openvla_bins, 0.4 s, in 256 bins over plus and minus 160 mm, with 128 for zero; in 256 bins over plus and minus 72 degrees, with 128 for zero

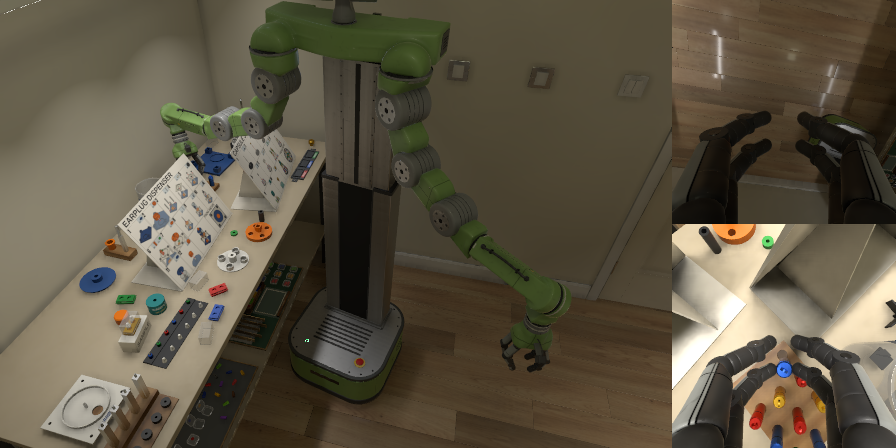R -562 -182 1830, 25 92 29, -83 36 -42, 15, tips 18 -15 147, 18 15 147, -18 17 147, -18 -17 147. L 482 358 1202, 1 77 64, -99 -7 10, 28, tips 18 22 147, 18 -22 146, -18 -22 146, -18 22 146. Base. Camera 1150, -1 -77 -64

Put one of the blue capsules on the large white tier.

90 96 87 129 143 140 30 128 128 128 128 128 128 128 127 128 128 129 128 128 128 128 128 128 128 57 128 128 128 128 128 128 128 128 128 128 128 128 128 128 128
